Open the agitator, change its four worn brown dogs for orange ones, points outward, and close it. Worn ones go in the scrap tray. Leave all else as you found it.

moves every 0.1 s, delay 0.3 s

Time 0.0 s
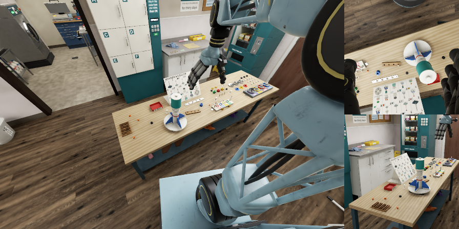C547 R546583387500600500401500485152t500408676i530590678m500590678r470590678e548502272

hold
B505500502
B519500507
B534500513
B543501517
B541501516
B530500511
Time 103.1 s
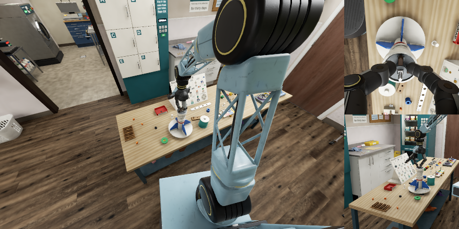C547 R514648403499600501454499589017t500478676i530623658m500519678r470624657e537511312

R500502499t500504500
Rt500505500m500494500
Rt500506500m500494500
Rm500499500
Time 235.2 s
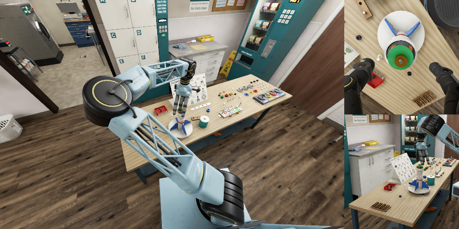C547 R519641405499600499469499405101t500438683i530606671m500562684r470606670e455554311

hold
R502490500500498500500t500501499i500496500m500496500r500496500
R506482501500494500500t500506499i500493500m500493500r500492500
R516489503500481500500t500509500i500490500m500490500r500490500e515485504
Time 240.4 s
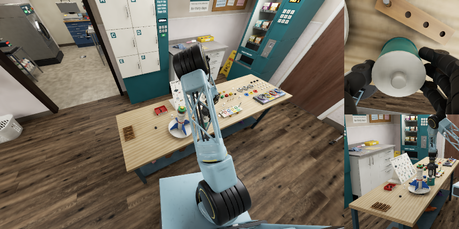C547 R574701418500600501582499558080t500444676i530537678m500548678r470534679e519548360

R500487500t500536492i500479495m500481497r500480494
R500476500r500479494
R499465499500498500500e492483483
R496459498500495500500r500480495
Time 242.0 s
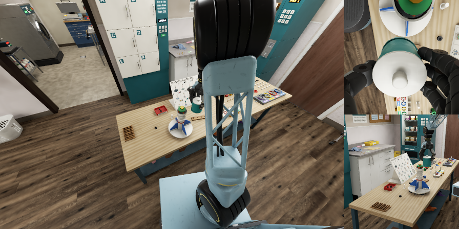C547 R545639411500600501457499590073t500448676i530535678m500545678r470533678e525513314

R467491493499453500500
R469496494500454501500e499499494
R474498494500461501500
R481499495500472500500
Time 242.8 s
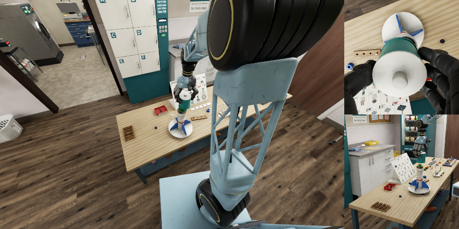C547 R520627405499600500401500489073t500448676i530535678m500545678r470533678e530508301

hold
hold
hold
R499506500500500499500t500543489i500475493m500477496r500476493
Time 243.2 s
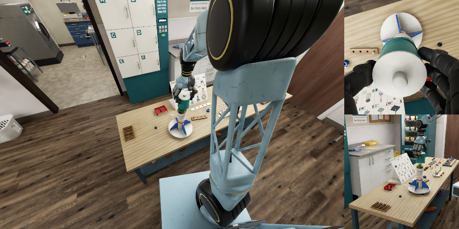C547 R519627405499600500401499485073t500448676i530535678m500545678r470533678e530508301

R497514499499500498500t500545488i500474493
R495520499499500497500m500476496
R495520499r500476492
R496517499500500498500m500476495
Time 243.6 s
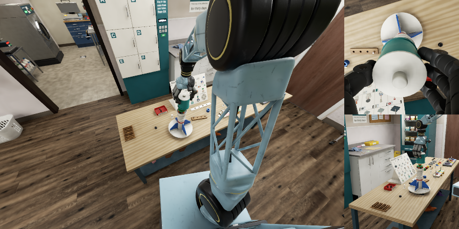C547 R519629405500600500401500485073t500448676i530535678m500544678r470532678e530508302

R497516499499500498500
R498514500
R500510500
R504505500
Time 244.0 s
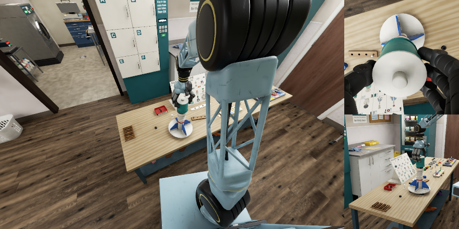C547 R517636405503600499401503485073t500448676i530534678m500544678r470532678e527510306

R507503501
R508503501500500501500
R508504501500500502500
R506504500499500503500
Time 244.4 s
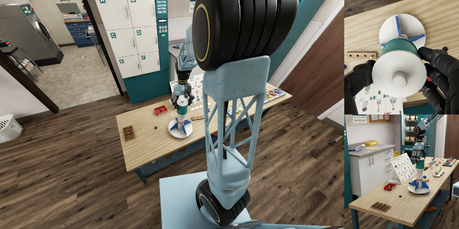C547 R517640405503600498401503485073t500448676i530534678m500544677r470532678e525511308

R505504500499500502500
R504506500
R502509499
R501512499
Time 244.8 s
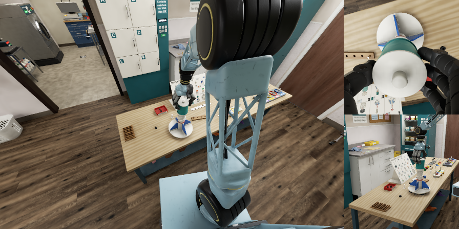C547 R519641405498600498401498485073t500448676i530535678m500544677r470532678e527511308

R501515499
hold
hold
R502508499
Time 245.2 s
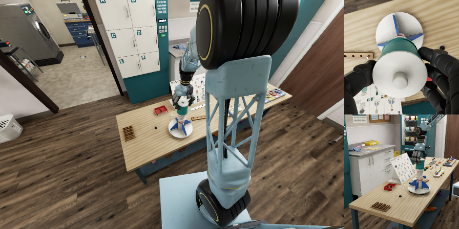C547 R518642406498600498401497485073t500449675i530535678m500545677r470533678e527511310

R502501498
R502496498
R503493498
R503492499
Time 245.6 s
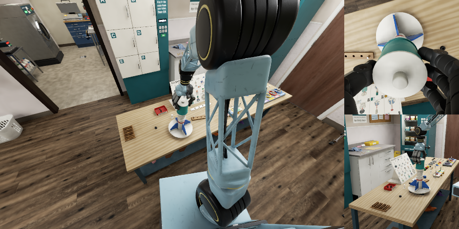C547 R518642406498600498401498485073t500449675i530535678m500545677r470533678e527511310

hold
hold
hold
R502502500t500523496i500487497m500488498r500487497
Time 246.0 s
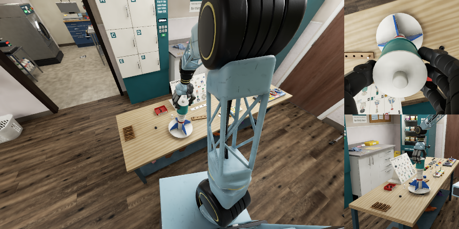C547 R519640405498600498401497485073t500449675i530535678m500545677r470533678e528510308

R502506500t500501500i500499500m500499500r500499500
Rt500499500i500501500m500501500r500501500
hold
Rt500499500i500501500
R501501499m500501500r500501500
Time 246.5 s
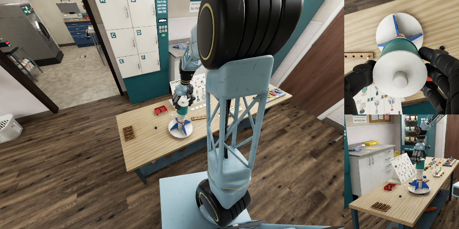C547 R519642405498600498401497485075t500447675i530536679m500546677r470534678e528511309

Rt500495500i500504500m500504500r500504500
R501499499t500491500i500512499m500508500r500513500
R501489499t500489500i500519499m500511500r500522499
R500478500t500489500i500519499m500511500r500525499
R500468500t500489500i500516500m500511500r500518500
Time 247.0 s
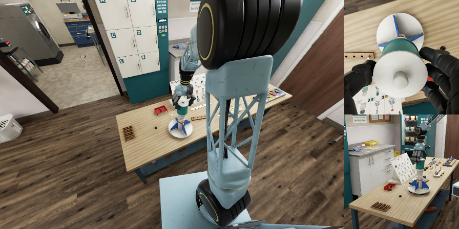C547 R519642405498600498401498485080t500445675i530539679m500549678r470537678e527511309

R500462500t500489500i500512500m500511500r500512500
R500460499t500489500i500511500m500511500r500509500
R500461500t500489500i500510500m500510500r500509500
R500468500t500493500m500506500
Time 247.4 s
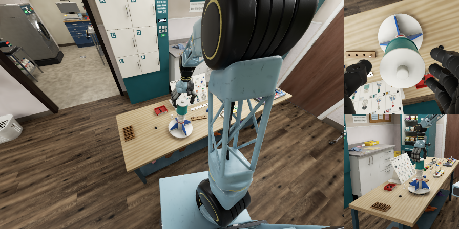C547 R519633405498600498401498485104t500433676i530559678m500561678r470562678e529509305

R500476500t500497500m500502500
R500487500t500501500r500501500
Rt500502500
Rt500502500
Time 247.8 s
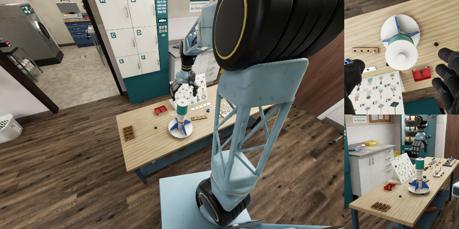C547 R519618405499600498401498485128t500421676i530571678m500573678r470572678e533507299

Rt500502500
Rt500502500
hold
hold
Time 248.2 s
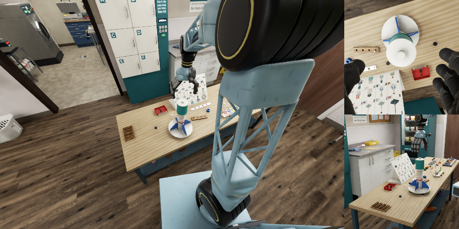C547 R519614405499600498401498485127t500423676i530572678m500573678r470573678e533507298

hold
hold
hold
hold
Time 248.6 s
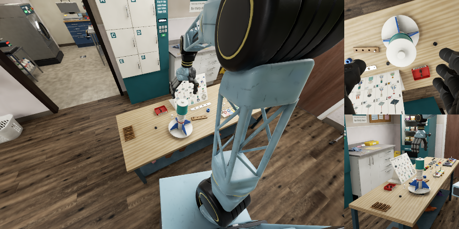C547 R519614405499600498401498485125t500425676i530572678m500573678r470573678e533507298

hold
hold
hold
hold
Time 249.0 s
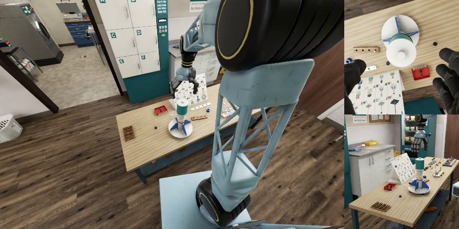C547 R519614405499600498401498485125t500425676i530572678m500573678r470573678e533507298

done
